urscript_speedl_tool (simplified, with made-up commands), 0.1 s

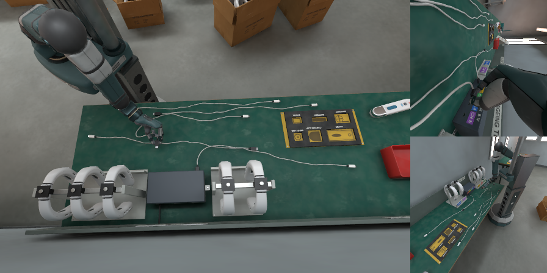R -249 897 293, 5 71 -70, 100 -2 5, 5, tips 15 34 124, 15 62 126, 7 45 63. Base. Camera 989, -3 94 33, 100 3 0

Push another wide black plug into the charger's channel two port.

speedl(in_tool([-0.041, 0.187, 0.062, -0.08, 0.08, -0.04]), a=5)
rq_move(255)
set_thumb([0.000, 0.000, 0.000])
set_index([0.000, 0.000, 0.000])
set_middle([0.000, 0.000, 0.000])
set_base([0.000, 0.000, 0.00])
